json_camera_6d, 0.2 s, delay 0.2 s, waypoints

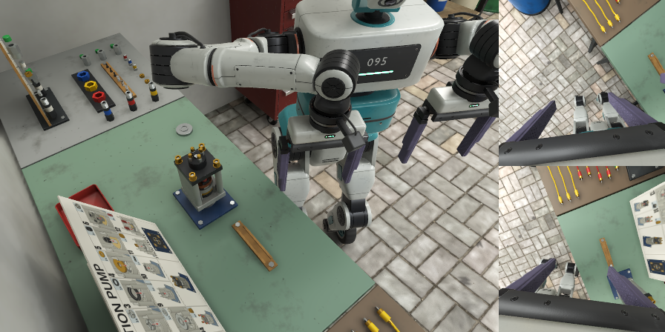R 138 29 716, 1 65 76, -99 11 -8, 128. L 406 -30 745, 1 65 76, -99 11 -8, 128. Base. Camera 815, -1 -65 -76
{"right": {"position": [0.138, 0.029, 0.716], "rotation": [0.140, 0.752, -0.644, -0.990, 0.115, -0.081], "gripper": 0.128}, "left": {"position": [0.406, -0.030, 0.745], "rotation": [0.140, 0.751, -0.645, -0.990, 0.114, -0.082], "gripper": 0.128}, "base": [0.000, 0.000, 0.000]}

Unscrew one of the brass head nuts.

{"right": {"position": [0.137, 0.029, 0.716], "rotation": [0.140, 0.752, -0.644, -0.990, 0.116, -0.080], "gripper": 0.128}, "left": {"position": [0.406, -0.028, 0.744], "rotation": [0.140, 0.752, -0.644, -0.990, 0.115, -0.081], "gripper": 0.128}, "base": [0.011, 0.000, -0.062]}
